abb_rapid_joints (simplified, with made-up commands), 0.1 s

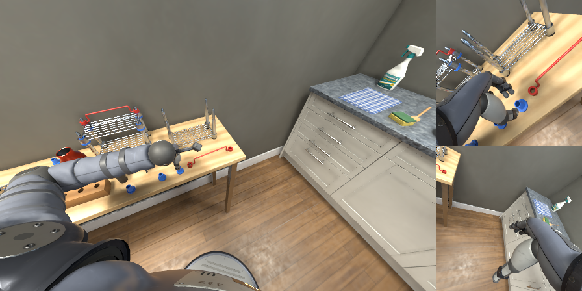R joints 104 110 -68 124 -78 85 -172, 330 -450 321, 0 0 -100, 99 14 0, 96, tips 15 -12 123, 21 106 124, 4 106 125, -13 107 122, -28 104 102. L joints 39 60 -56 132 27 -97 90, 442 276 63, 0 0 -100, -86 -51 0, 30, tips 15 -24 125, 24 -69 125, 6 -69 125, -10 -40 66, -22 -39 59. Torso joints 725. Camera 127 19 576, 66 16 -74, 24 -97 0
T_ROB_R: MoveAbsJ [104.1,110.4,-68.2,124.2,-78.5,84.6,-171.9], v10, fine, tool0;
T_ROB_R: g_MoveTo 96.0;
T_ROB_R: Set_thumb [15.0,-12.0,123.1];
T_ROB_R: Set_index [21.1,105.7,124.2];
T_ROB_R: Set_middle [4.0,106.3,125.3];
T_ROB_R: Set_ring [-12.5,106.7,121.6];
T_ROB_R: Set_little [-28.1,104.4,102.2];
T_ROB_L: MoveAbsJ [39.1,60.3,-56.3,132.4,27.4,-97.4,89.5], v10, fine, tool0;
T_ROB_L: g_MoveTo 30.2;
T_ROB_L: Set_thumb [14.6,-24.0,124.6];
T_ROB_L: Set_index [23.8,-69.1,125.3];
T_ROB_L: Set_middle [6.2,-69.2,125.5];
T_ROB_L: Set_ring [-9.7,-40.1,65.7];
T_ROB_L: Set_little [-21.5,-38.6,59.4];
Set_torso [725.5];

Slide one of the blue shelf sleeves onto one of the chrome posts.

T_ROB_L: MoveAbsJ [36.8,59.9,-57.7,130.8,24.3,-95.0,90.3], v150, fine, tool0;
T_ROB_L: g_MoveTo 30.7;
T_ROB_L: Set_thumb [14.6,-23.2,124.7];
T_ROB_L: Set_index [23.8,-69.0,125.3];
T_ROB_L: Set_middle [6.2,-68.9,125.2];
T_ROB_L: Set_ring [-9.7,-39.5,65.7];
T_ROB_L: Set_little [-21.4,-38.4,59.4];
